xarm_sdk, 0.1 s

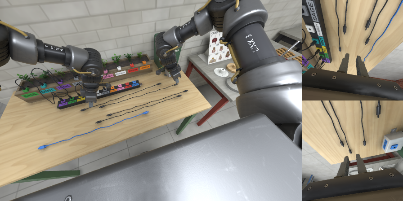R 541 -337 140, 0 -42 -91, 100 2 -1, 22. L 524 216 135, -2 43 -90, -100 -3 1, 22. Base. Camera 117 -21 631, 53 -17 -83, -31 -95 0
right.set_servo_cartesian([541.4, -336.9, 140.0, -179.5, 25.0, 91.6])
right.set_gripper_position(170)
left.set_servo_cartesian([524.1, 215.8, 134.6, 179.7, 25.3, -88.5])
left.set_gripper_position(170)
base.move(0.0, 0.0, 0.0)

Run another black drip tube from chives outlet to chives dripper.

right.set_servo_cartesian([579.1, -365.5, 109.3, -180.0, 25.2, 92.3])
left.set_servo_cartesian([553.5, 201.5, 101.3, 180.1, 25.1, -87.8])
